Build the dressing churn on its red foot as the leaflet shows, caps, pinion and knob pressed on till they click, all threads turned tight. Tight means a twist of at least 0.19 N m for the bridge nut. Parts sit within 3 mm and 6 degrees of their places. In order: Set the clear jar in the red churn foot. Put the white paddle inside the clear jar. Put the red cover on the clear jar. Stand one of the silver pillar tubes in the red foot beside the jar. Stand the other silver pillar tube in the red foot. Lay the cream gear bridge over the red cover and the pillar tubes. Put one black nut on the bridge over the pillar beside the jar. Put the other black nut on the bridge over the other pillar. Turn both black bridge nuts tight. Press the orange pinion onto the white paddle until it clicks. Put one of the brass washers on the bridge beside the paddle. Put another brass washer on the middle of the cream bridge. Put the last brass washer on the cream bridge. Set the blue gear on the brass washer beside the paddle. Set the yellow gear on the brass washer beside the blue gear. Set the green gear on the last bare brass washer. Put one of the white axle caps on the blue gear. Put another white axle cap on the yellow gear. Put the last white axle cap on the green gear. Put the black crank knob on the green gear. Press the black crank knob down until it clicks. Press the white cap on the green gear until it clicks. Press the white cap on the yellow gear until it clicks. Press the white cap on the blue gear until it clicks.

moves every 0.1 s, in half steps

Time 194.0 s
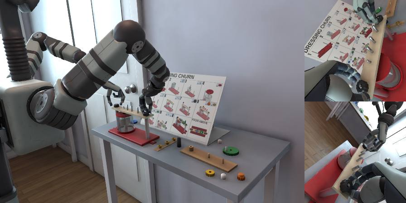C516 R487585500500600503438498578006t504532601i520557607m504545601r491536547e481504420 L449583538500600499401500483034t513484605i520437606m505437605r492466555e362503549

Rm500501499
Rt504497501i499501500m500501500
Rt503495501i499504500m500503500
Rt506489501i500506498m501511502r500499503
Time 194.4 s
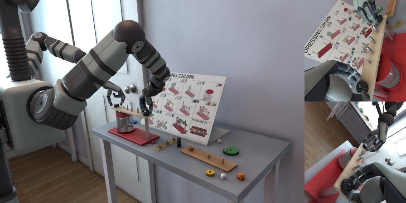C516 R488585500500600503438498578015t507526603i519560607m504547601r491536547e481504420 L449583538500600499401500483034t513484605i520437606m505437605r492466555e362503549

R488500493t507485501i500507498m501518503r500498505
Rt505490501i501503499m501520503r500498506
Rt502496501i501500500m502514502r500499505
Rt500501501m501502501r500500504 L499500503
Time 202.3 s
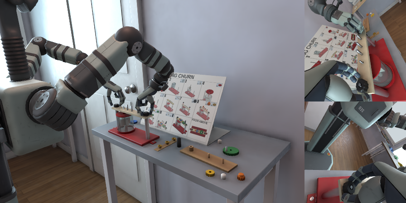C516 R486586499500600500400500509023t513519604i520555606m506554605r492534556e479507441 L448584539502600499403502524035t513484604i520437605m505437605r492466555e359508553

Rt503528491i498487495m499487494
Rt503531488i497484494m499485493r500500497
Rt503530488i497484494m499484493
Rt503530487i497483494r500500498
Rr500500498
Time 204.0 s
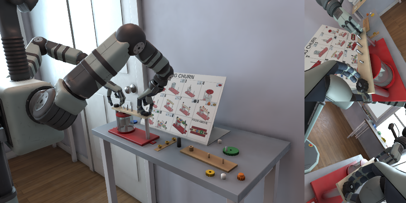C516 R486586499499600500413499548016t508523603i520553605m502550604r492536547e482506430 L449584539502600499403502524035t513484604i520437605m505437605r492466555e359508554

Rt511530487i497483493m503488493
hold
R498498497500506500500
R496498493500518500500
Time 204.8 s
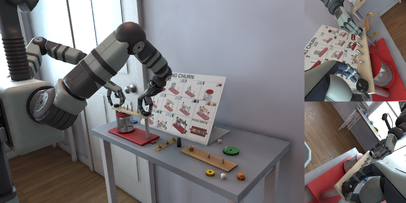C516 R486586500500600500423499564016t508524603i518554605m507552605r492536547e482505425 L449584539502600499403502524035t513484604i520437605m505437605r492466555e359508553

Rt512530487
hold
hold
R494498492500514500500t513530487i499482493m497485493
R494498492500526500500
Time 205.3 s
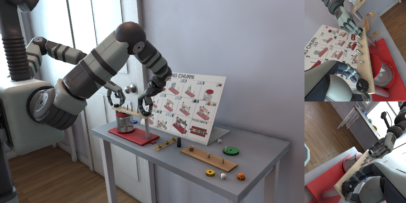C516 R486586500500600501427499568016t508524603i519554605m506551605r492536547e482505424 L449584539502600499403502524035t513484604i520437605m505437605r492466555e359508553

R494498492500526500500
R493498490498520501500t514529487i496481492m501492496
R492498491498512501500
hold
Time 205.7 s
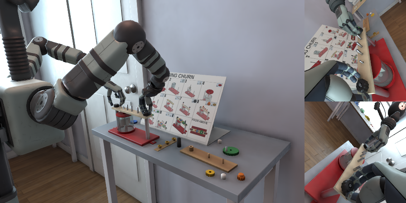C516 R487586500500600501437499578012t507526603i518554605m503547603r492536547e482504421 L449584539502600499403502525035t513484604i520437605m505437605r492466555e359508553

Rt516528486i499480492m501493496
hold
R486498490498502501500
R486498490498512501500t513526487i500479491m500499499
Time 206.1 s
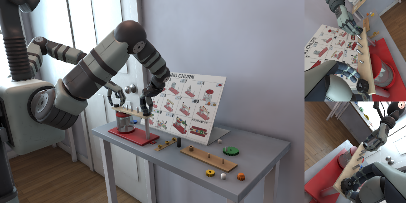C516 R488586500500600501439499579009t510527603i518555605m504543601r492536547e482504421 L449584539502600499403502525035t513484604i520437605m505437605r492466555e359508553

R483498489498522501500
R483498489498524501500i498478491m500500501
R482498488498520501500t506525489i495483494m500496498
hold
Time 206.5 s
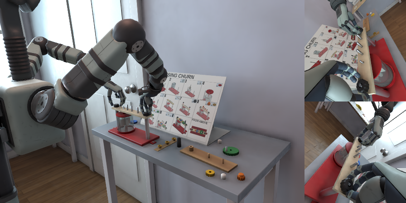C516 R488586500500600501453499588008t508528602i524554605m504543602r492536547e481503417 L449584539502600499403502525035t513484604i520437605m505437605r492466555e359508553

hold
Rt509526488i496478493m500490496
hold
Rt508519493i498483495m500492497
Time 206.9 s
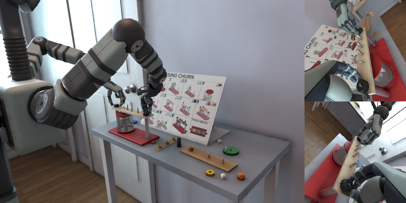C516 R488585500501600502454499589000t507539599i519553606m505542602r492536547e481503417 L449584539502600499403502524035t513484604i520437605m505437605r492466555e359508553

Rt502499500i500496498m499499498
R486500486497500502500t499491503i500504500m499502500
Ri500504500m500503500
R487498487t501490503i500504500m500503500
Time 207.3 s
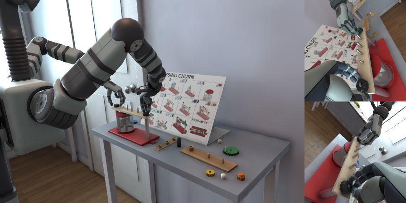C516 R487585500501600501455499589000t504538599i519555606m504545603r492536547e481503417 L449584539502600499403502524035t513484604i520437605m505437605r492466555e359508553

R489500491
R487500492497494502500t503490502i500504499m500501498
R488500493498476501500t506483503i500506499m500508499r500499502
R488500493498454501500t509477504i500508500m500515500r500499504
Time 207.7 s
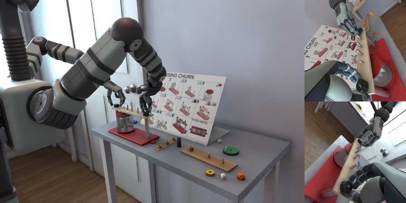C516 R487584499500600501448500586014t504528601i519560605m504551603r492536548e480503418 L449584539502600499403502525035t513484604i520437605m505437605r492466555e359508553

R494502494498430501500t512479503i501505500m501516501r500499504
R499502498498414501500t509488502i501501500m502513502r500499505
R501504502500410500500t502500501i501498500m501503502r500499504
R498504501500414500500t498505500m501498501r500499504
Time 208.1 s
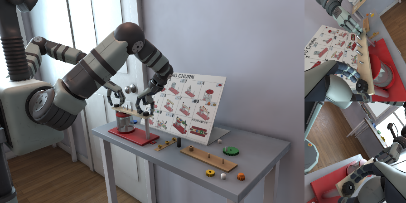C516 R486585499500600500409500542043t515509604i520564605m505567605r492534553e481506432 L449584539502600499403502525035t513484604i520437605m505437605r492466555e359508553

R496504498500426500500t498506500r500500502
R496502498500438500500m500498500
R498500497499458498500
R498500497499474498500
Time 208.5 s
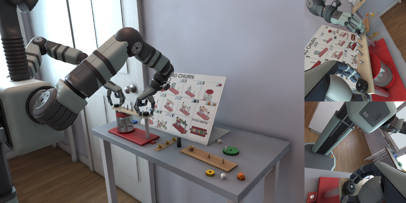C516 R486586499499600500400499500035t513515604i520563605m505563605r492534555e479508444 L448584539502600499403502525035t513484604i520437605m505437605r492466555e359508553

hold
R499500498500498500500
hold
hold
R498498497t499503500i500497500m500497500
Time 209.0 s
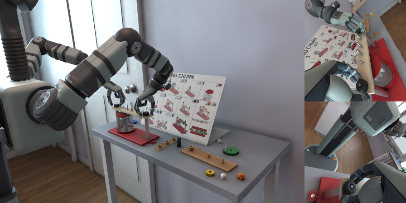C516 R486586499500600500400500492035t513515604i520563605m505563605r492534555e478508445 L449584539502600499403502525035t513484604i520437605m505437605r492466555e359508553

R499498496t500503500i500498500m500498500
Rt501514498i499493499m500493499r500500498
Rt500501500i500498500m500498500r500500501
Rt500502500i500496500m500496500r500500501
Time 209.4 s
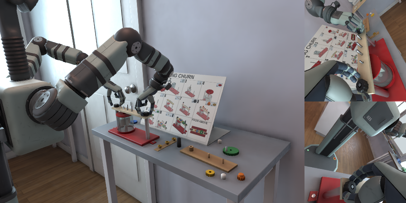C516 R486586499500600500400500492024t513521604i520558605m505558605r492534555e478508445 L449584539502600499403502525035t513484604i520437605m505437605r492466555e359508553

Rt499496501i500497501m500496501r500500501
Ri500496500
Ri500495500m500501500
Rt501513497i499495498m500495497r500500499
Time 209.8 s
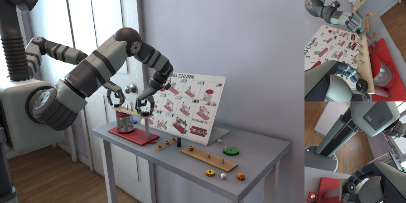C516 R486586499500600500400500492025t513518605i520555606m505557606r492534556e478508445 L448584539502600499403502524035t513484604i520437605m505437605r492466555e359508553

Rt502525492i498489496m500489495r500500497
Rt504533486i498484494m499484493
Rt503530487i498484494
Rt503530487i498483494m499484493r500500498
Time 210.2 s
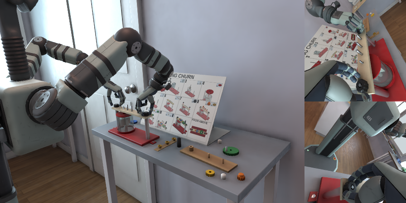C516 R486586498500600500400500492018t513524604i521554605m504555604r492534552e478508445 L449584539502600499403502525035t513484604i520437605m505437605r492466555e359508553

Rr500500498
Rr500500498
hold
R497498499500502500500r500500498
R497498499500518500500
R496498498500534500500
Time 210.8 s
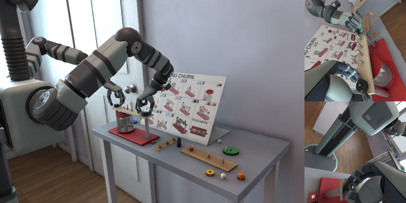C516 R486586498500600499400500494018t513523604i522553605m505555604r492534550e479508444 L449584539502600499403502525035t513484604i520437605m505437605r492466555e359508553

R498498497502538499500r500501498
R496498498500538500500
R497498499500534500500
R496498498500530500500
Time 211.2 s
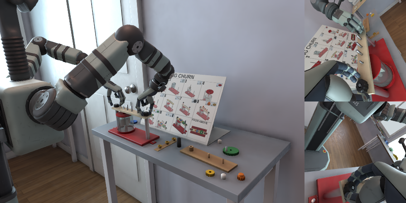C516 R486586498500600500403500524017t508524604i522552605m505555605r492535548e480506437 L449584539502600499403502525035t513484604i520437605m505437605r492466555e359508553

R496498498500526500500t509530487r500501499
R497498499500522500500
R497498499502514499500t513530487m500483492
R497498499502506499500
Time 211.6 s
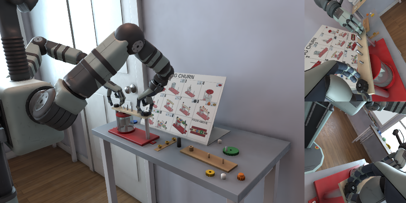C516 R486586498500600500408500539016t506524603i522551604m505556605r492536547e481505433 L449584539502600499403502525035t513484604i520437605m505437605r492466555e359508553

Rt514530487
Rt515531486
R498498497500502500500e507508496
R498498497500512500500
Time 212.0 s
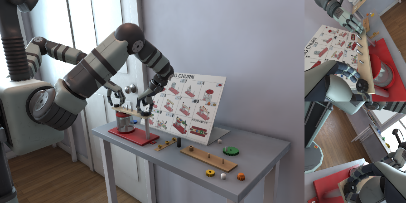C516 R486586498500600500408500540017t507524604i522551604m507556605r492536547e481506432 L449584539502600499403502524035t513484604i520437605m505437605r492466555e359508553

R496498498500522500500
R496498498500524500500t515531485m497482491
R496498498500520500500
R497498499500514500500t517532485
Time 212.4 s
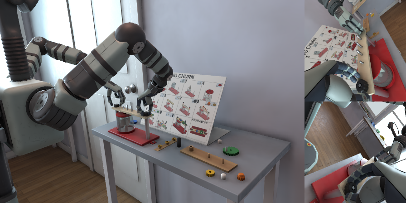C516 R486586498499600500415499553016t511524604i521549604m505556605r492536547e482505428 L449584538502600499403502525035t513484604i520437605m505437605r492466555e359508553

hold
Rt495521490i497490496m500482493
Rt493511495i497490496
Rt493511495i498489496
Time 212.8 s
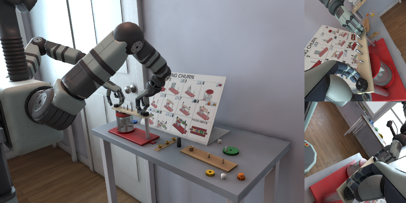C516 R484586498499600500416499555000t524543597i519546603m504550604r492536547e482505427 L448584539502600499403502524035t513484604i520437605m505437605r492466555e359508553

R512494497t494512494i499488496m501485494
R511488498i499487495m501485493
R511482498t494513492m501483492
R509476496t495512493
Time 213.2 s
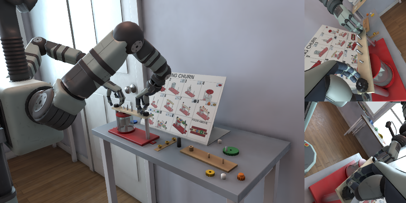C516 R484584499499600500416499555000t523543598i521547605m502550605r492536547e481505427 L448584539502600499403502524035t513484604i520437605m505437605r492466555e359508553

R507480493t495504498i498492497m503489494r500500502
R503488491t491486504i499505500m504504499r500498505
R499492496t490474506i501514501m501524506r500499506
Rt491474506i501515501m501523506
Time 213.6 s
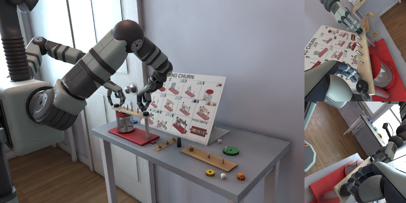C516 R486581498499600500417499555004t516533602i520552605m504549603r492534551e481503425 L449584538502600499403502525035t513484604i520437605m505437605r492466555e359508553

Ri500511501m501514503r500499504
Rr500499503
Rm500502500
hold
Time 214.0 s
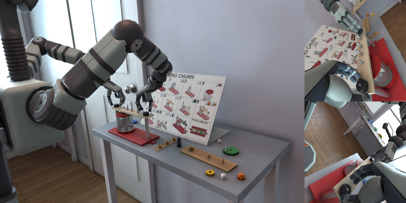C516 R486581498499600500417499555033t513516605i520562606m505562606r492534555e481504426 L449584539502600499403502524035t513484604i520437605m505437605r492466555e359508553

hold
R501484494 L501482497t500502500i500499500m500498500
R506470487500502500500 L504464492e501492494
R513464470500506500500 L518456476501502502500
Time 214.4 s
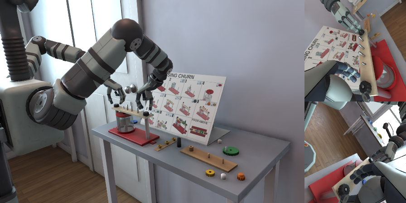C516 R486578497499600500417499556035t513516605i520563606m505563606r492534555e480502424 L449581538502600499403502525037t513485604i520436605m505436605r492466555e359507553

R524466450500510500500 L536460457
R539470429500514500500 L560470431
R548474410500518500500 L577482413500502500500
R552474405500520500500 L584490406
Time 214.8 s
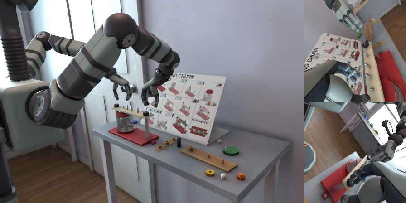C516 R493572486500600500422500562035t513516605i520563606m505563606r492534555e477500411 L459574528501600499403501526038t513486604i520436605m505435605r492466555e372502546

R552474405499520498500 L584490406500502500500
R551474406499520498500 L582490410502504499500
R549472407499520498500 L577492413e584514439
R548474410499520498500 L561508429
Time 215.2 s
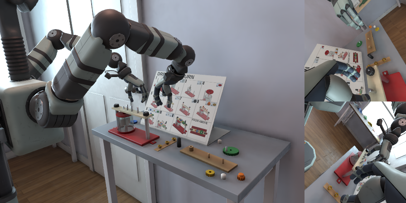C516 R507566462500600500434500575035t513516605i520563606m505563606r492534555e473498398 L480573505500600500404500528038t513486604i520436605m505435605r492466555e391503532

R546476417500518500500 L542524451
R535480433498514501500e489496491 L521530477
R524484453497510499500e492488510 L504530492500502500500
R511490476e498492511 L498518501
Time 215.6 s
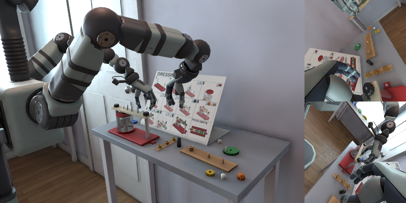C516 R516562447500600500443500582035t513516605i520563606m505563606r492534555e469497394 L487579498500600500404500529038t513486604i520436605m505435605r492466555e399507528

R500496493e503500505 L497506502
R496500498500500500500e505502504
R497498499
hold
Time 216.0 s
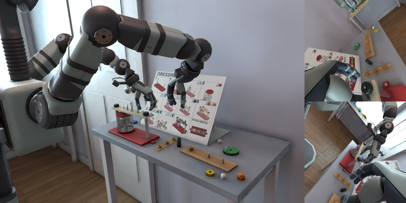C516 R516562446500600500443500582035t513516605i520563606m505563606r492534555e469497394 L487580498500600500404500529038t513486604i520436605m505435605r492466555e399507528

hold
hold
R494498502
R494498502 L494496502
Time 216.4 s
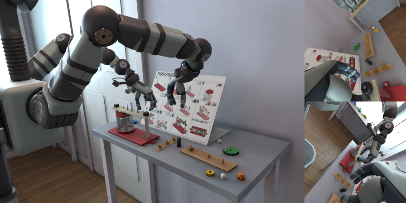C516 R516562447500600500443501582035t513516605i520563606m505563606r492534555e469497394 L486580498500600500404500529038t513486604i520436605m505435605r492466555e399507528

hold
hold
hold
L500506500499500498500
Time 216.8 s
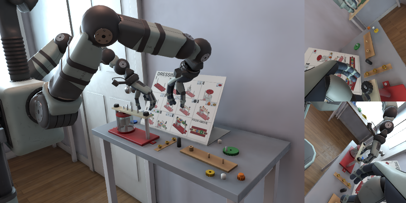C516 R516562447500600500443501582035t513516605i520563606m505563606r492534555e469497394 L486579498500600500404500529038t513486604i520436605m505435605r492466555e399507528

L500512500499498498500
L498516501
L498518501t500498500i500501500m500502500
L497518499t500499500i500500501m500501500
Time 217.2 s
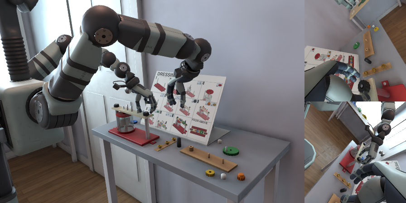C516 R516562447500600500443501582035t513516605i520563606m505563606r492534555e469497394 L487583498501600499404501528036t513485604i520436605m505436605r492466555e400509529

L497514499t501491499i500504500m500504499
L497508499t500499500i500501500m500501500
L497504499t500497500i500503500m500501500
Lt501486497i499508498m500507498r500500499
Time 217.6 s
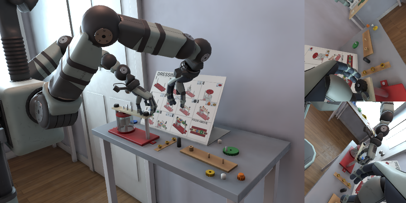C516 R516562447500600500443501582035t513516605i520563606m505563606r492534555e469497394 L487585498501600499404501528030t513481604i520439605m505438605r492466555e401510529

Lt499500500i500501500m500501500r500500501
Lt500498500i500502500m500501500r500500501
Lt501488497i500505499m500503499r500500499
L498498501t502475492i499512497m500510497r500500497
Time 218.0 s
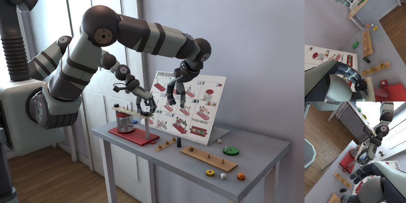C516 R516562447500600500443501582035t513516605i520563606m505563606r492534555e469497394 L487585498501600499404501528022t513478604i520444605m505442604r492466555e401510529

Lt503471488i498514496m499513496
Lm499510497r500500498
Lt503471487i498516495m500512496r500500498
Lt503471487r500500498
Lm500512495r500500498
Lr500500498
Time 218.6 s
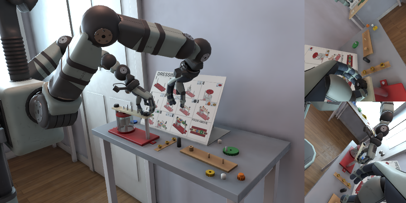C516 R516562447500600500443501582035t513516605i520563606m505563606r492534555e469497395 L486585498501600499404501528018t514476604i520445605m505445604r492466551e401510529

L500498500499504498500
L500498500499522498500r500500498
L500498500500540500500
L500498500500544500500
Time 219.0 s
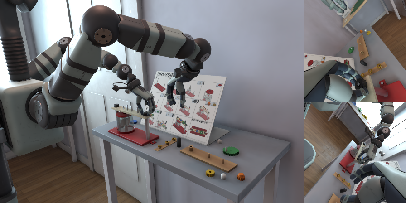C516 R516562447500600500443501582035t513516605i520563606m505563606r492534555e469497395 L487585499501600499409501542018t516476604i520444605m504446604r492466549e401511530

L499498498499540498500t499470486r500499499
L496498498499534498500
L496498498500526500500t495470486i498517494m501509496
L497498495500516500500
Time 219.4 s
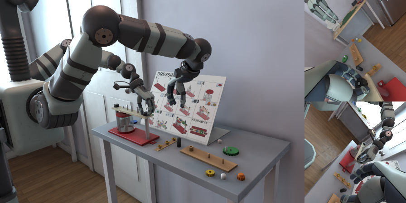C516 R516562447500600500443501582035t513516605i520563606m505563606r492534555e469497394 L487585499501600499422501563018t521476604i520443605m504447603r492465548e402513531

Lt492471487r500499499
hold
hold
R511510488500508500500t500503500i500497500m500497500 L496498498t497478491i499514495m500506497
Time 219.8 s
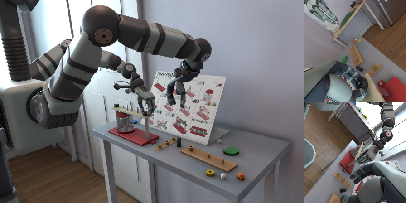C516 R516562447500600500444501583034t513516605i520563606m505563606r492534555e469497394 L487585499501600499423502564018t515475604i520443605m505447604r492464547e402514531

R529526478501518502500t500506499i500497499m500497499 L497498499t499492498i500505499m500502499
R546542467503528501500t501513497i499493498m500494498r500500498 L498498501t501500500i499500500m500499500
R557552460503534501500t500501500i500499500m500499500r500500501 Lt501501500i499500500
R562556456503536501500r500500501 L497496499i500499500m500499500
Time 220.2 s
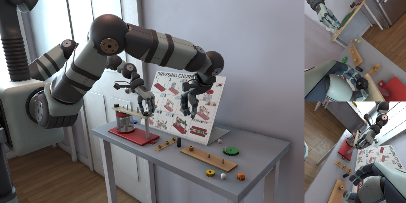C516 R528572439499600501463498593023t513523604i520558605m505559605r492534555e473502392 L487585499501600499424502565022t516478604i519442605m505446604r492464547e402514531

R564558455502538499500i500503501r500500501 L498492501t500500499i500499500m500499500
R566560454502540499500i500501500 L497478502t500502500i500497500m500497500
R566560454502540499500 L491464504t499507500i500494500m500493501r500501503
R566558454502538499500t500499500 L475456517t498507500i500495500r500501504
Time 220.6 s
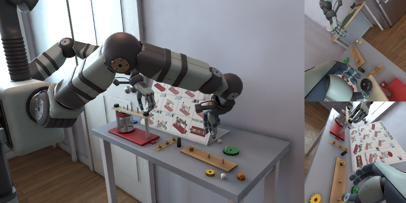C516 R543585429500600503492497600028t512519605i520560605m505560605r492534556e480512388 L486580500501600499424502565030t515482604i520437605m505441604r492465548e401512531

R566558454502538499500 L457454533t498504500i500498500m501495501r500501505
R564558455502540499500 L434464556r500501505
R562560459502538499500 L413478572500498500500t499500501m500498501r500501504e423480554
R548560468502530499500 L404484580
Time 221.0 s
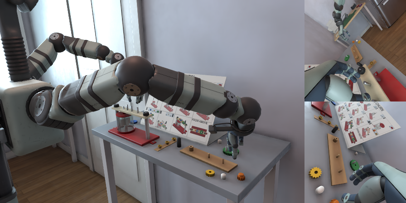C516 R558599420500600504520496598028t512519605i520560605m505560605r492534556e486525386 L471573513502600499423502564035t514485604i520436605m505438605r492466554e387506539

R532560476502522499500 L404484580t499500500m500499500r500500502
R517548486501512497500 L405486578501500502500
R504534492 L405486578501498502500
R499516498 L403486579
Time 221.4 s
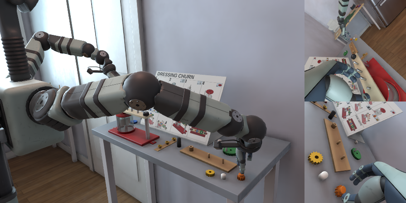C516 R561609417501600504527496596028t512519605i520560605m505560605r492534556e489534386 L451570530501600500422501563035t513485604i520437605m505437605r492466556e366503548

L402486580e411506521
L404486580e415508516
L404488580501498502500e419508508
L406486579
